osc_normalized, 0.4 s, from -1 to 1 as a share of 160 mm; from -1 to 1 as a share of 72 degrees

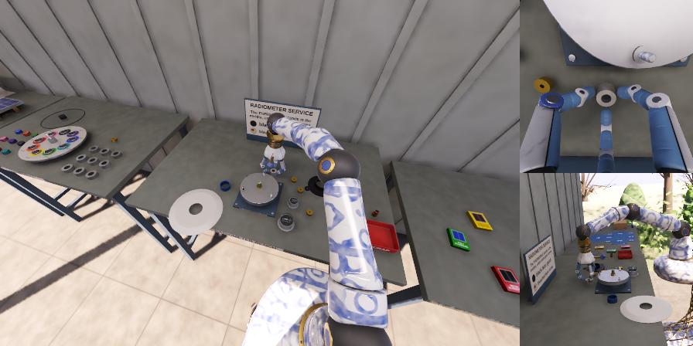R 604 281 36, -1 -1 -100, 49 87 -1, 39, tips 0 -28 146, 24 13 146, -24 14 147. Base. Head 17 48. Camera 16 174 672, 64 19 -74, 29 -96 0

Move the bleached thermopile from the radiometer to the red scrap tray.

[-0.234, 0.051, 0.391, 0.000, 0.000, 0.000, 0.45, 0.000, 0.000, 0.000, 0.000, 0.000, 0.000, 0.000, 0.000, 0.000, 0.000, 0.000, 0.000, 0.000, 0.000]
